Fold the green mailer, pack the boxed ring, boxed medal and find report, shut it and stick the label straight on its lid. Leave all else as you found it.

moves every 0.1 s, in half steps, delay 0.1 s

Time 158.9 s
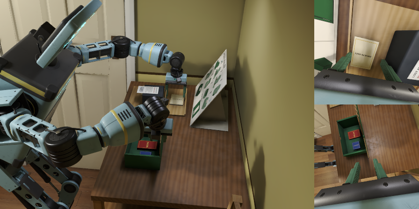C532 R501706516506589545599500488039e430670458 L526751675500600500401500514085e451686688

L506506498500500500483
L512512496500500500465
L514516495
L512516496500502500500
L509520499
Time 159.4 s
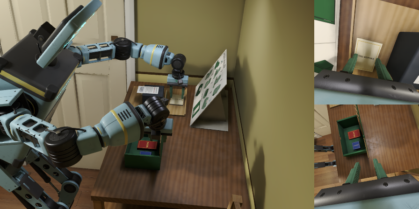C532 R501706516506589545599500488039e430670458 L528754674500600500401500514052e453687686

L504526499
L500518500
hold
hold
L494512502
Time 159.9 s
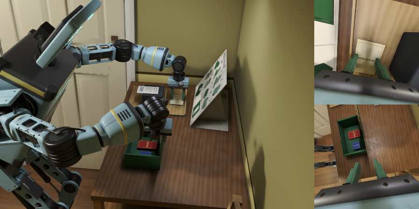C532 R501706516506589545599499488039e430670458 L529757674500600500401500515050e454689683

L487512502
L482512503
L481512504
L485512503
L491512501500500503500
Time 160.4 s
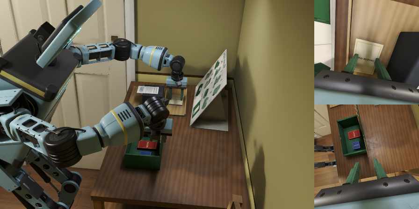C532 R501706516506589545599500488039e430670458 L527756674501600500401501515049e452689687

hold
hold
L498500501501498502500
L500492503501496502516
L501490502
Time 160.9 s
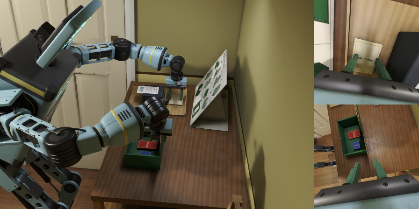C532 R501706516506589545599500488039e430670458 L526756674500600500401500514051e452689687

L502492499500500500525
L503498498
L504500499
hold
hold
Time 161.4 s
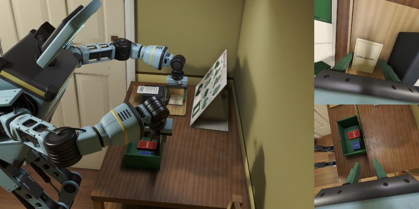C532 R501706516506589545599500488039e430670458 L527755674500600500401500514082e452688686

hold
L498506501
L498512501
L500514500
L500514500
hold
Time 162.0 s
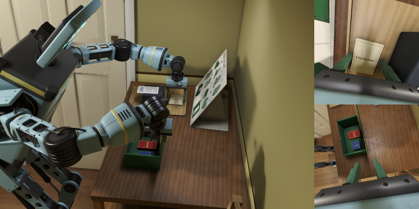C532 R501706516506589545599500488039e430670458 L527757674500600500401500514082e452689686

hold
L500500500500500500485
hold
hold
hold
